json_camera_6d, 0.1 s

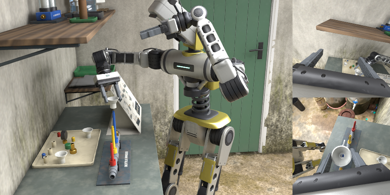R -154 6 1453, 32 93 -17, -85 19 -50, 57. L -9 -232 1164, -95 30 7, -2 -27 96, 110. Base. Camera 1529, -3 -95 -32
{"right": {"position": [-0.154, 0.006, 1.453], "rotation": [0.430, -0.302, -0.851, -0.846, 0.194, -0.497], "gripper": 0.057}, "left": {"position": [-0.009, -0.232, 1.164], "rotation": [-0.309, -0.915, -0.260, -0.015, -0.269, 0.963], "gripper": 0.110}, "base": [0.000, 0.000, 0.000]}

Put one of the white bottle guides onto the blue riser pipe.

{"right": {"position": [-0.154, 0.020, 1.460], "rotation": [0.430, -0.303, -0.851, -0.846, 0.194, -0.497], "gripper": 0.049}, "left": {"position": [-0.009, -0.232, 1.164], "rotation": [-0.309, -0.915, -0.260, -0.015, -0.269, 0.963], "gripper": 0.110}, "base": [0.000, 0.000, 0.000]}
